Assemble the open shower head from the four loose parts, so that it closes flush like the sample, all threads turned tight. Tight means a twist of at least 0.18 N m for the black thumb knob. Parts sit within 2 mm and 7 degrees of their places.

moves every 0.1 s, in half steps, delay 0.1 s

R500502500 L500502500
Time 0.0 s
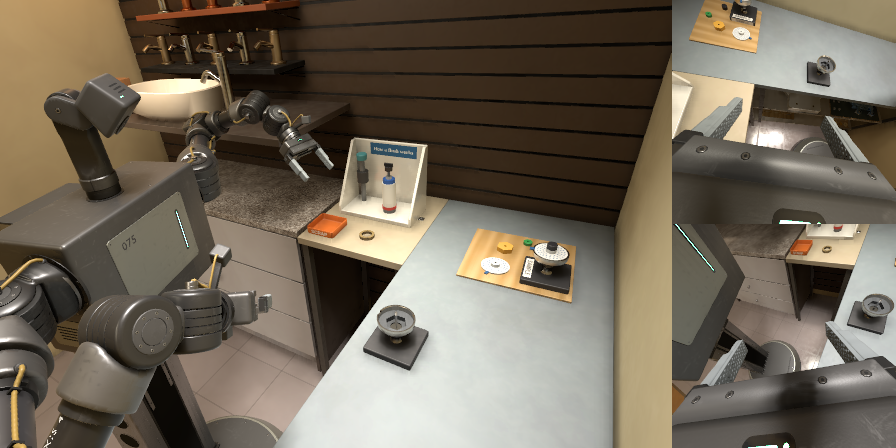C530 R446613387495559581600502505110e419603284 L480615533557567452439494421110e381587580

hold
L504502495498502501500
L508504487497504500500
L515506479496506501500e528512507
L520506470494508502500e540516511
L526506461491512501500e550518511
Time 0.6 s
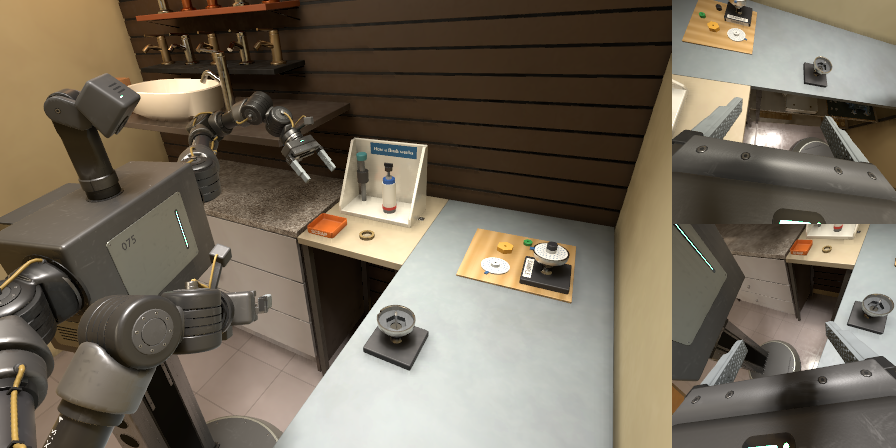C530 R446613387495559581600502505110e419603285 L482616530555566449437492423110e384588581

L530506453491514501500e560520511
L533504444490518503500e575522507
L536502434491520504500e588516505
L537500426491522504500e594512503
L538498416492524503500e602510497
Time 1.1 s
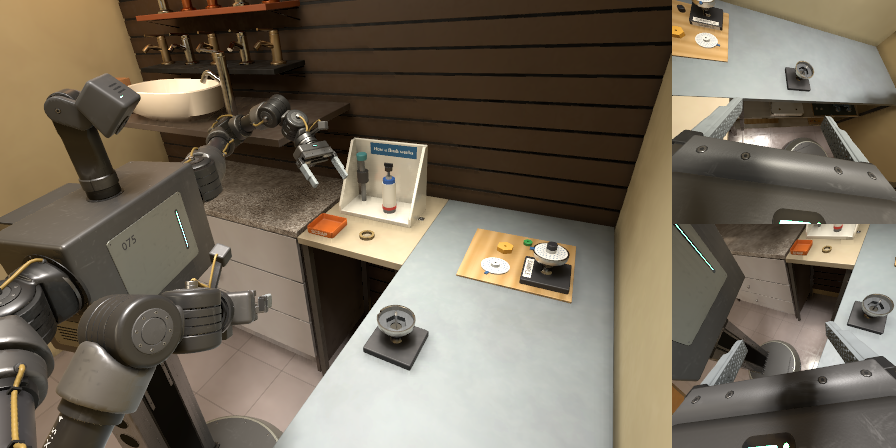C530 R446612387495559580600502505110e419603285 L490616516545562436427485433110e401593583

L536494407494526505500e613504492
L533490402496528505500e619496483
L502506506498500501500
L504506505498500501500
hold
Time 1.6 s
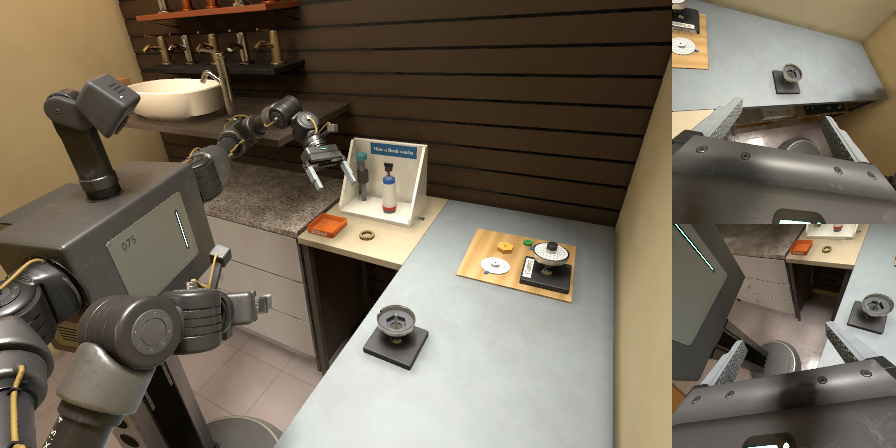C530 R446612386495559581600502505110e419603285 L494616508539561431422482440110e413594583

hold
hold
R508496497504500499500
R517488493508500497500
R531474485515502497500
R545460477522502494500
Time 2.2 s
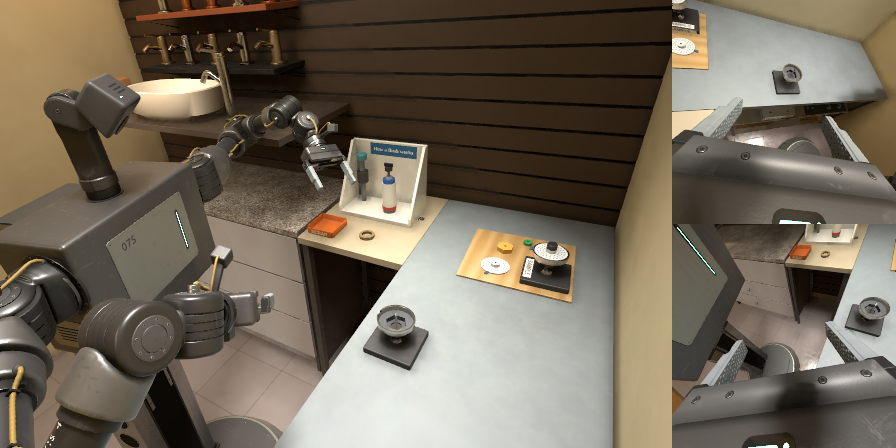C530 R448611385496556583600501505110e418603284 L494616508539561431422482440110e413594583

R562444467531502492500
R572436460537502490500
R577430456539504489500
R579430455541506488500
R577428453541506488500
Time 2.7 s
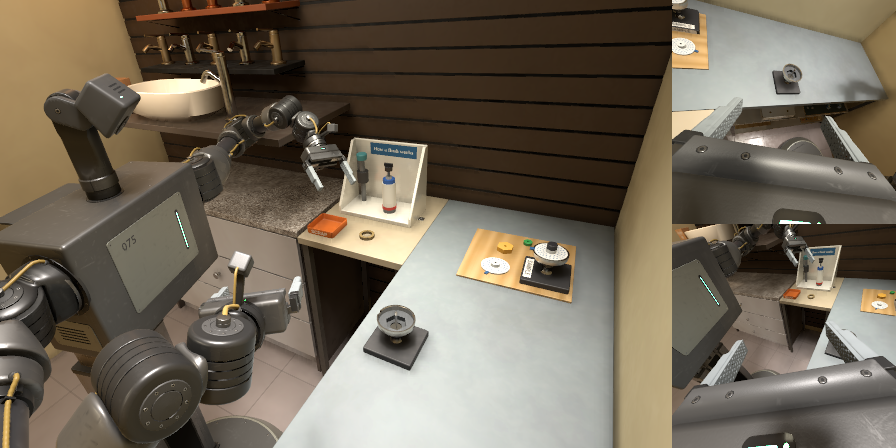C530 R465595376501531595600492502110e415607282 L494616508539561431422482440110e413594583

R577430453541506488500
R577428453541506488500
R576430455539506489500
R567438459536504491500
R556448464530504493500
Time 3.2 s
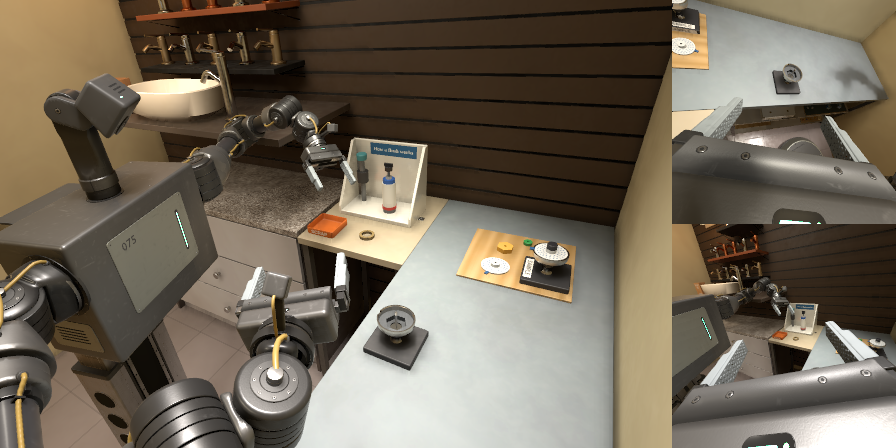C530 R484577364507496600598483493110e418611285 L494616508539561431422482440110e413594583

R540464476521504495500
R524478485512504496500 L500504500
R511490495506502498500
R504498499
hold
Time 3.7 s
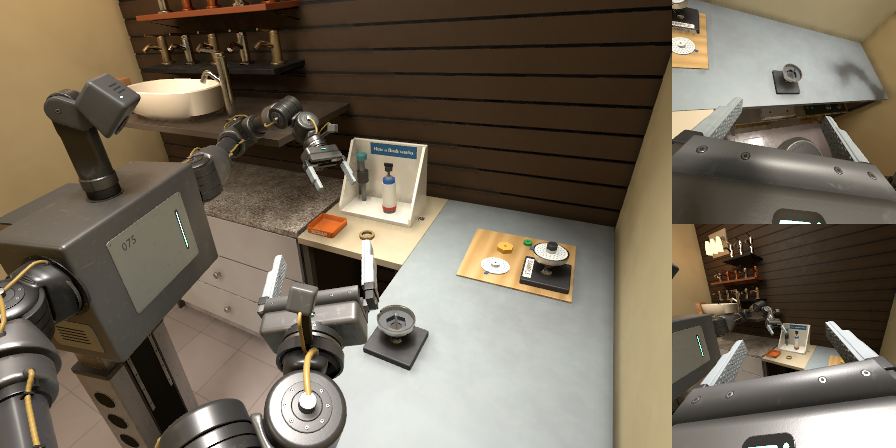C530 R491570359508483598597481488110e423612288 L494616508539561431422482440110e413594583

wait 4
R500504503
hold
hold
hold
R500498500 L501498502
R500486500e501484502 L501486502e502484499
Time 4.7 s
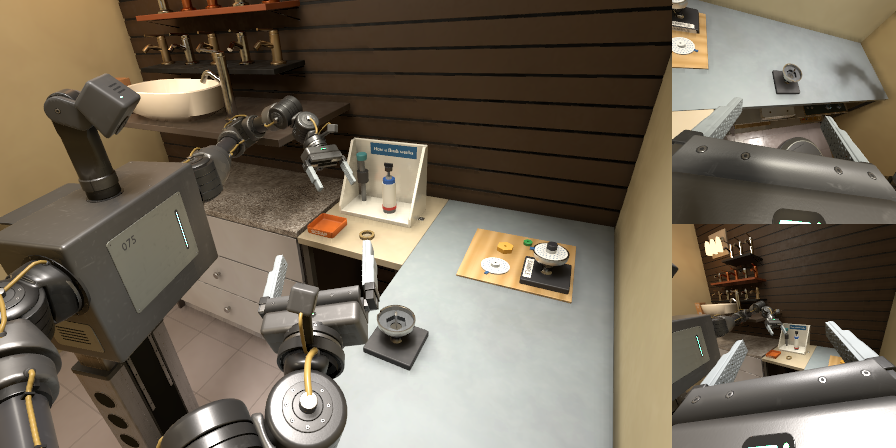C530 R491570359508483598597481488110e423612289 L494616508539561431422482440110e413594583

R501468502e501466502 L500470500e502466499
R501452502e501452502 L500454500e502452499
R500444503e503448500 L498446501e504452499
R499450498e503452500 L500450500e504456499
R499462498e500460500 L499460498e503460500
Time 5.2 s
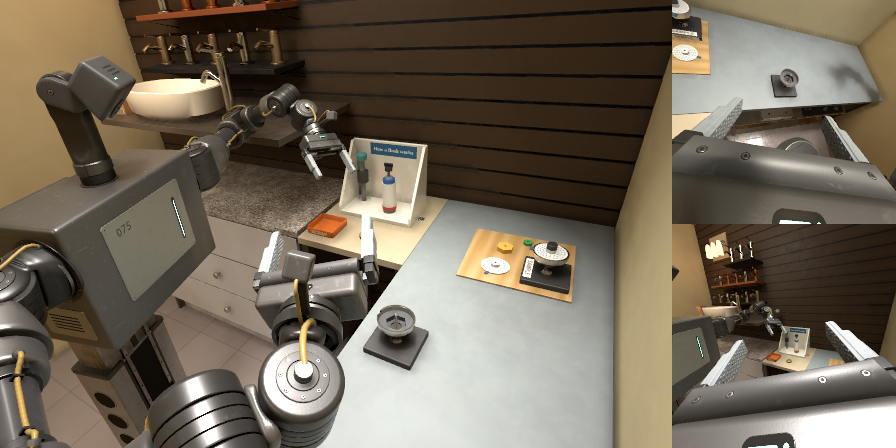C530 R491560360508483598597481488110e423604289 L494605508539561431422482440110e413586583

R500466497e500462500 L502466499e500462500
R500466500e500462500 L500466500e500462500
R500468500e497462500 L500468500e498460501
R498478501e497470500 L498478501e496464501
Re496486501
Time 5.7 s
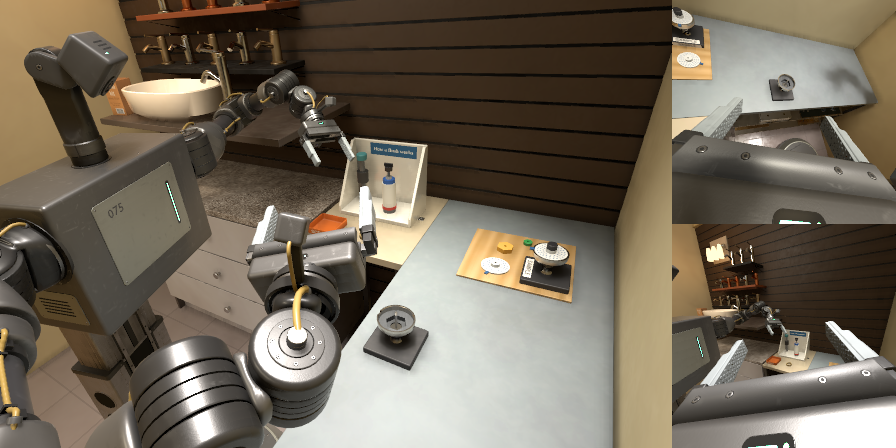C530 R491551360508483598597481488110e423594289 L494596508539561431422482440110e413576583

hold
hold
L502502499
hold
hold
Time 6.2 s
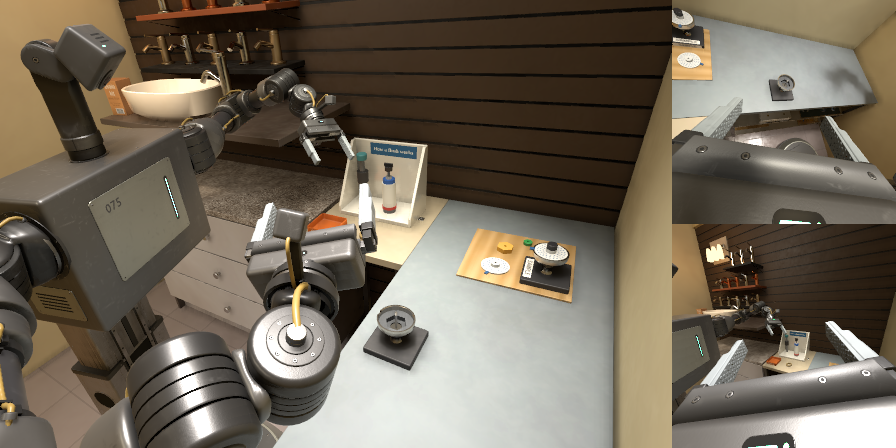C530 R491550359508483598597481488110e423592289 L494596508539561431422482440110e413574583

L500500497
L503502488500502500500
L508504477500506503500e533506498
L513506463501508504500e550504493
L516504451500512507500e565496490
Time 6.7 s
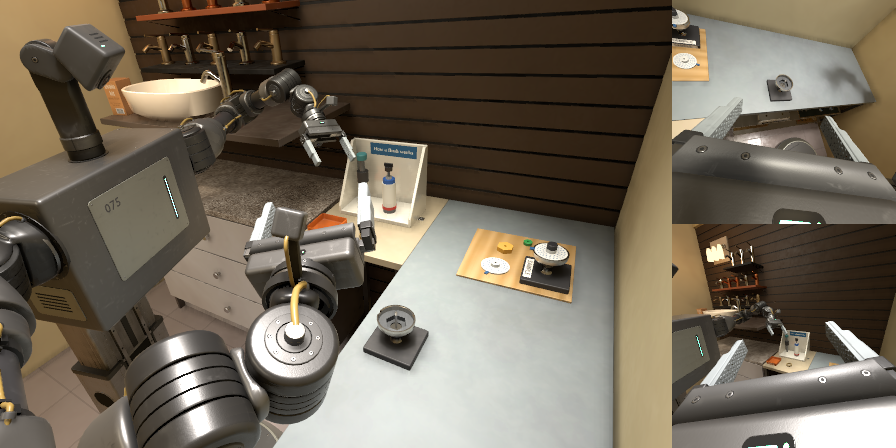C530 R491550360508483598597481488110e423592289 L495596505536561430421481442110e415574583

L517504438500514507500e574492486
L517502428503516508500e588488478
L517498421508516507500
L516498417513518508500
L514496413516518508500e605450451
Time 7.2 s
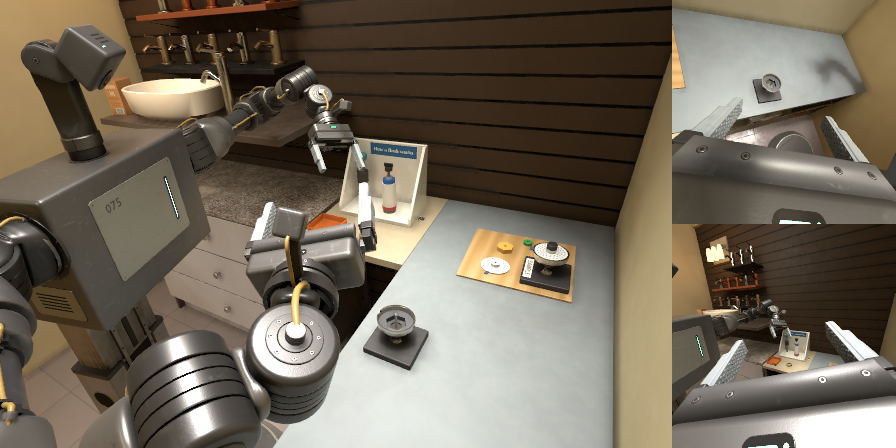C530 R491550360508483598597481488110e423592289 L499596488523566428415477452110e435572578

L510494416521518505500e599434443
L509488421527514503500e592418436
L505490429530512500500e583412424
L507486438533510498500e570398417
L508484450538506495500e554386411
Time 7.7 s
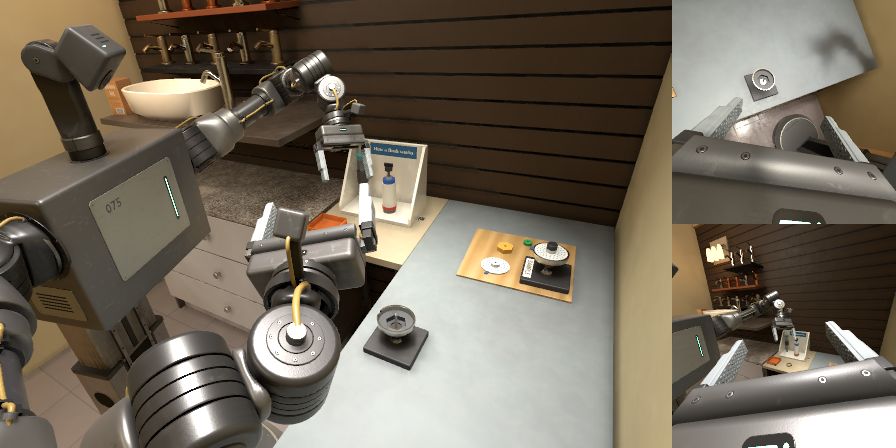C530 R491550360508483598597481488110e423592289 L502594469512580442410483459110e459555563

L511478460540500491500e538380406
L513474473541496488500e519382407
L514470485541494485500e502384407
L515466497539490482500e487388408
L516462505537488480500e475398414
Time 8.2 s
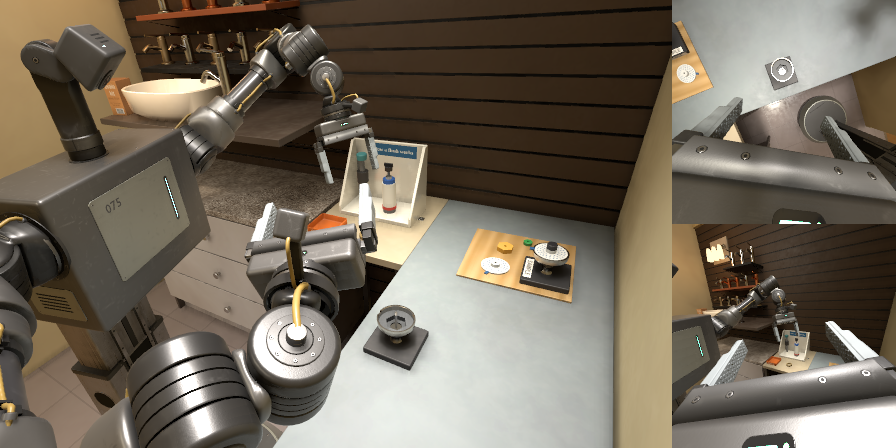C530 R491550359508483598597481488110e423592289 L505589462519593469410504456110e467527540

L518458511533486481500e468410422
L515458514530486480500e464422430
L513460515524488482500e464434440
L511466515520490483500e466448450
L508472511515490487500e472462461
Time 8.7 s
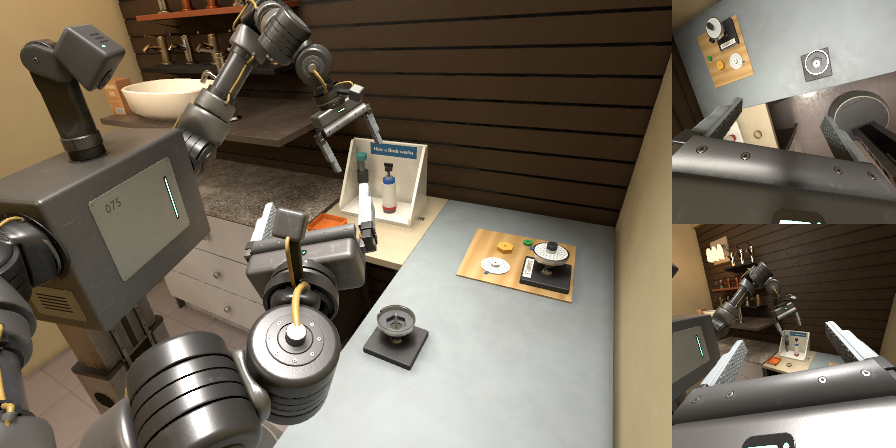C530 R491550359508483598597481488110e423592289 L509577464537593500419532451110e460505522

L504480509510492490500e479474471
L505490506506496495500
L502498503
hold
hold
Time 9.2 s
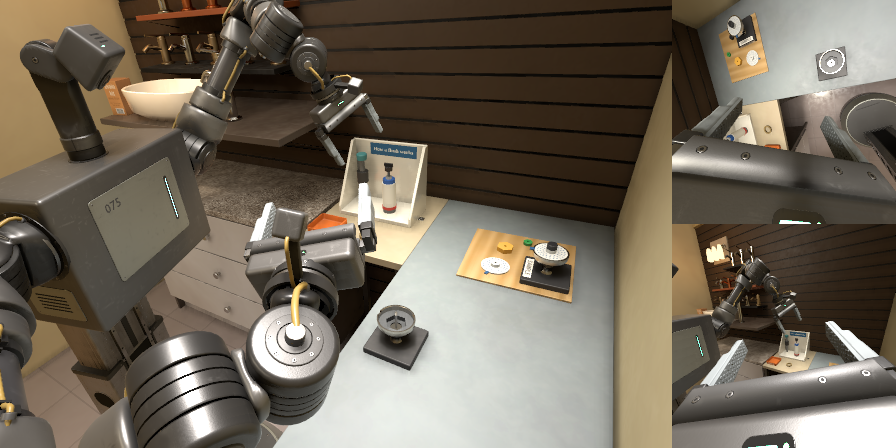C530 R491550359508483598597481488110e423592289 L510573466542590508423540450110e456500515

hold
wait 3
L498504501
hold
hold
hold
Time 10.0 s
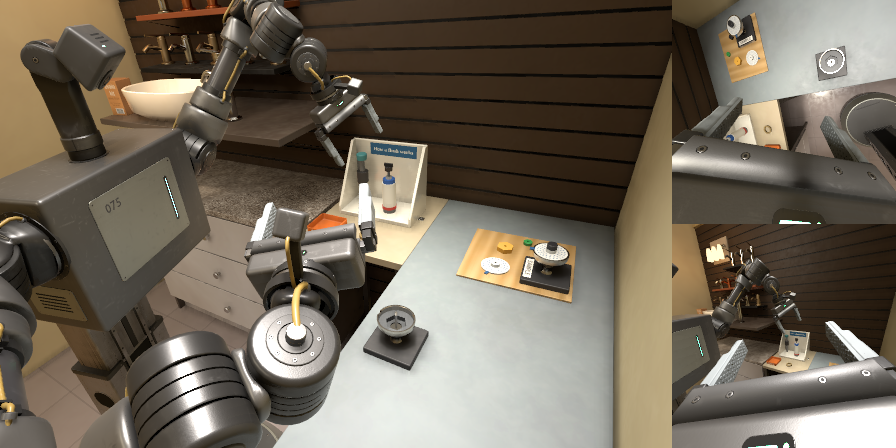C530 R491550359508483598597481488110e423592289 L510574466542590508423540450110e456500515

R500502500 B500500502
B500500507
B500500516
B500500526
L499502506 B500500536
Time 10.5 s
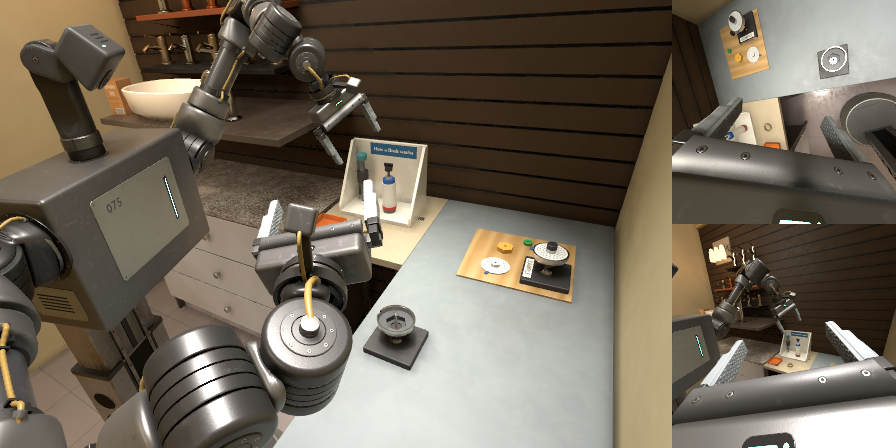C530 R492550361506483598598481490110e426592290 L509573468542590509424540449110e454500517

R502500506 B500500545
B500500553
R501502504 L500502503 B500500561
B500500568
B500500573
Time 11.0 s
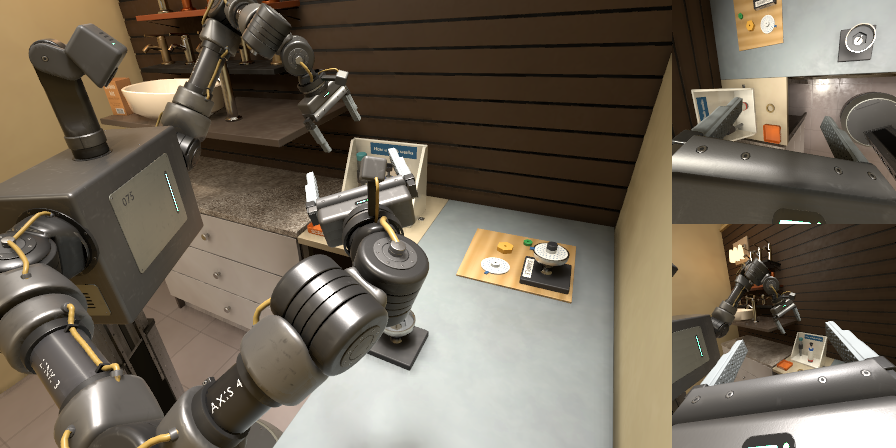C530 R504550387487483598598481509110e449592302 L499573495540590517435540435110e438500531

B500500578
L498502504 B500500581
R498500504 B500500582
B500500584
B500500585
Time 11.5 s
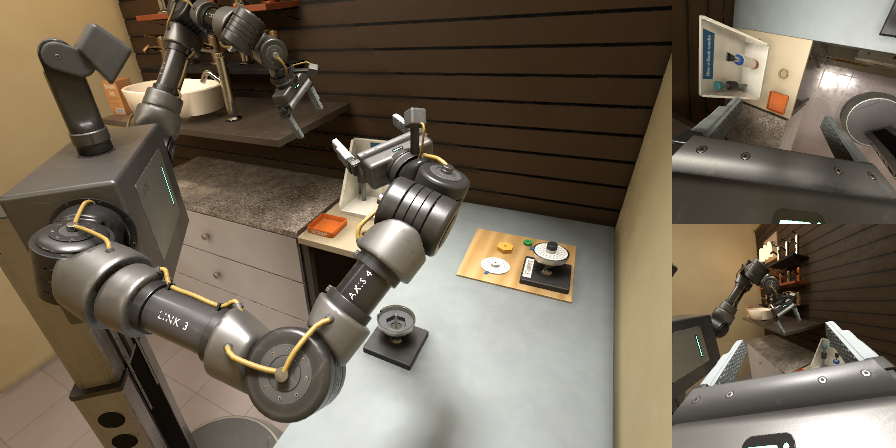C530 R511550428460483590591481537110e482592329 L475574530533590527457540419110e407500546

B500500584
B500500579
R499502498 B500500576
B500500571
B500500565
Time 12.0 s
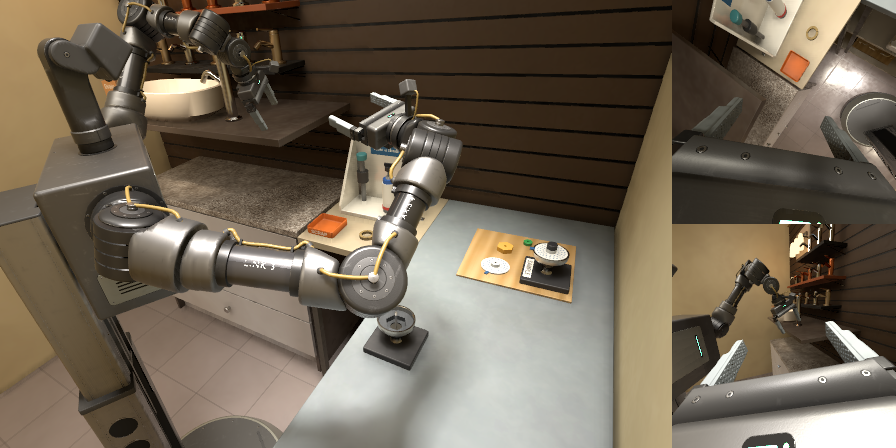C530 R505550469436483575576481562110e507592367 L442574557524590536482540410110e372500553

L500502497 B500500557
R500502497 B500500549
R502502496 L502500496 B500500541
B500500532
R502502496 L503500498 B500500522
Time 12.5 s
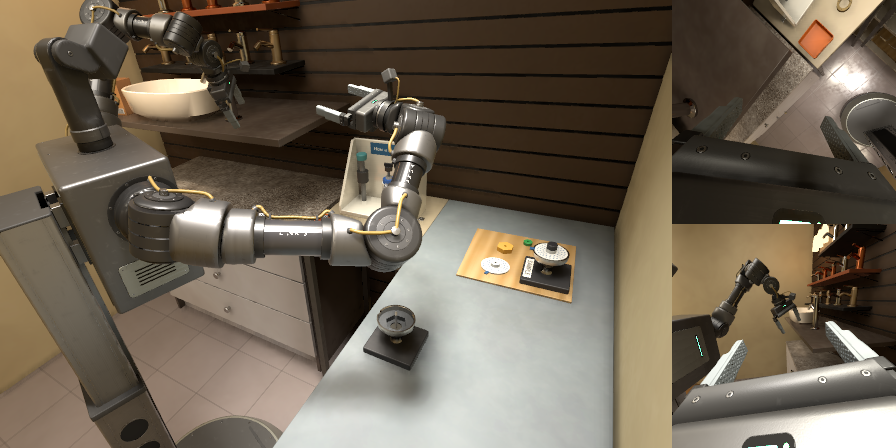C530 R496550494423483561564481575110e517592396 L417574568517590539499540408110e348500551

B500500512
R502502496 L503502498 B502500504
R502502496 B509500500
B519500499
B529500500
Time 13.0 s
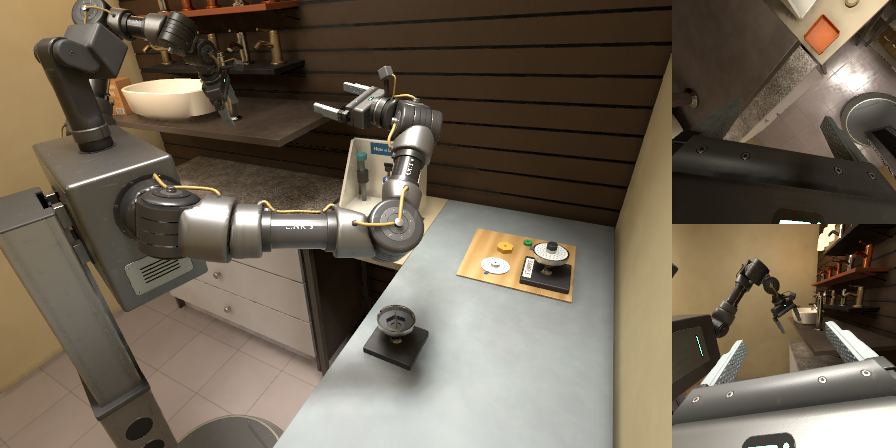C530 R495550498421483559561481577110e519592403 L414573570516590540502541409110e344500550

B538500500
B547500500
B555500500
B560500500
B565500501
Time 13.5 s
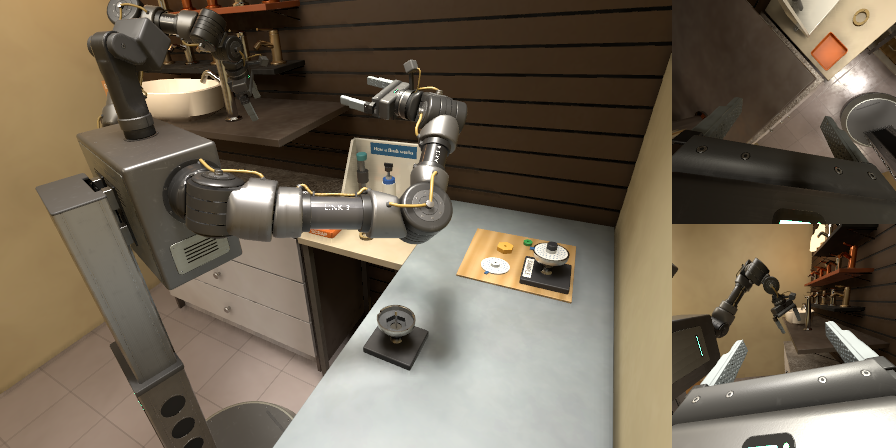C530 R510550512421483559561481577110e535592417 L430573584516590540502540409110e359500564

B567500501
B570500501
B569500500
B568500500
B564500501
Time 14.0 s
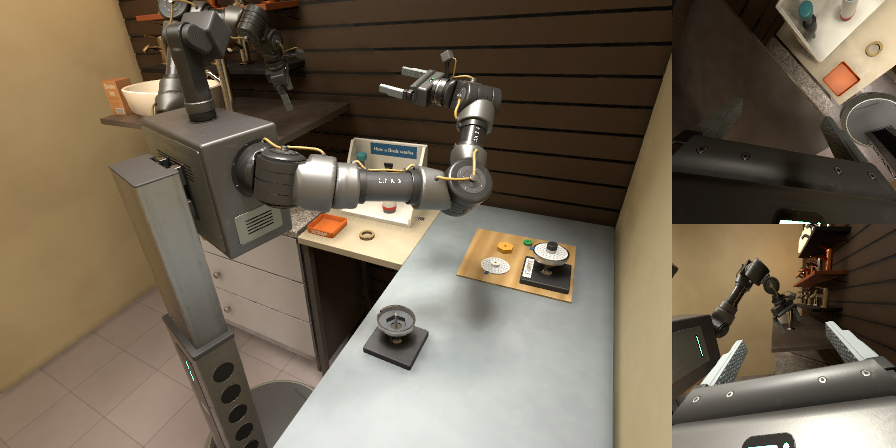C530 R540550538421483559561481577110e561592440 L459574610515590540502540408110e386500588

B559500501
B553500501
B546500500
B537500500
B528500500
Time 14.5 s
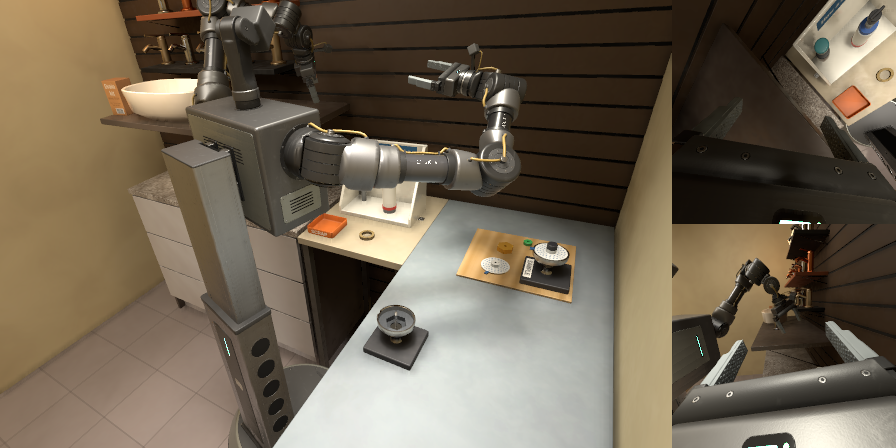C530 R561551557421483559561481577110e583592460 L480574629515590540502540408110e407500607

B518500500
B509500500
B502500497
B499500491
B499500483
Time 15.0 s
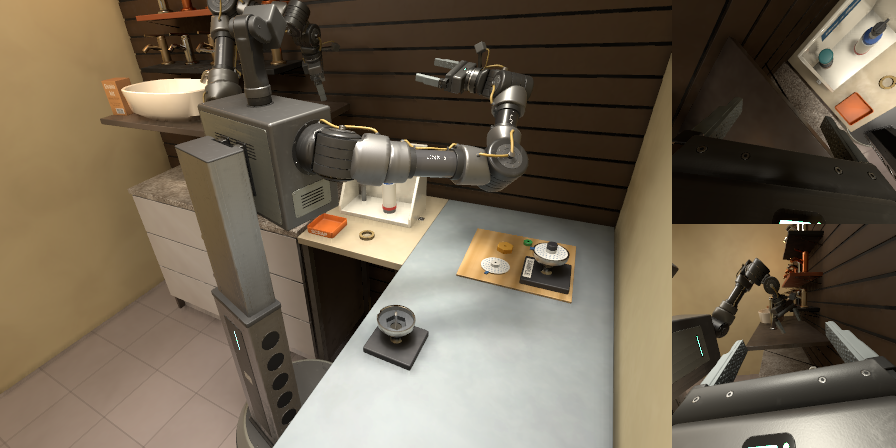C530 R566550562421483559561481577110e589592466 L485574633515590540502540408110e414500613

B500500475
L507504500 B500500468
R506504498 B500500461
B500500455
B500500449
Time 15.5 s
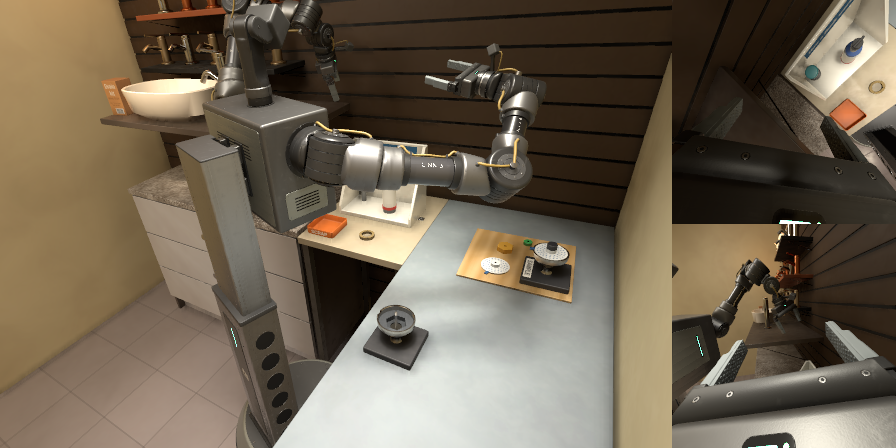C530 R572550547428483567569481569110e586592452 L500574627520590538492540409110e425500615

L498500497 B500500443
R499502498 B500500437
L503502498 B500500432
B500500428
R500502497 B500500424
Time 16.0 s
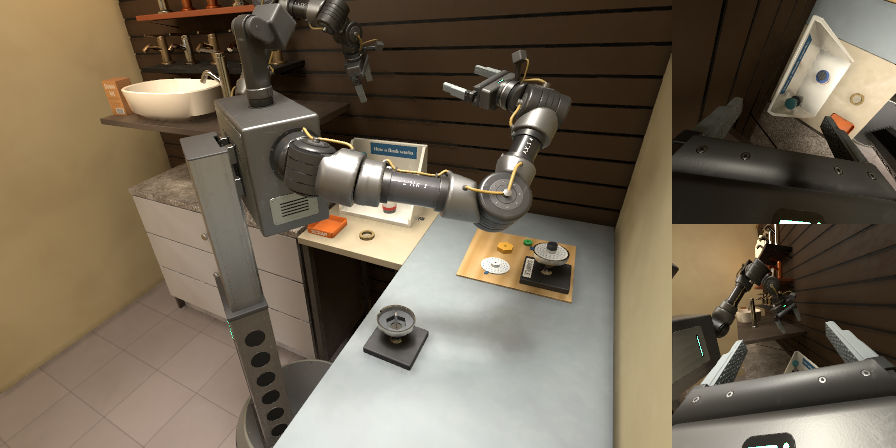C530 R580550516445483582583481552110e573592422 L528574610528590533472540413110e452500615

R498500497 B500500420
B500500417
B500500416
B500500414
L500502500 B500500412
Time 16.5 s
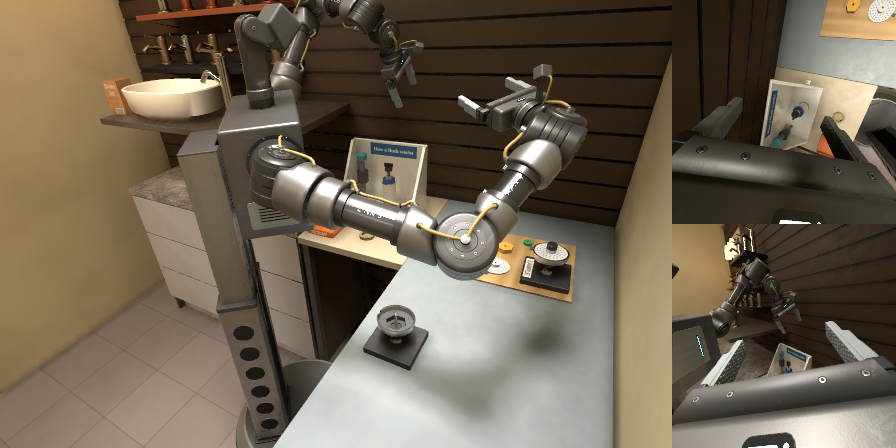C530 R580550474471483594595481526110e547592386 L558574579536590523447540425110e486500607

B500500411
B500500411
B500500413
B500500414
R498502501 B500500416
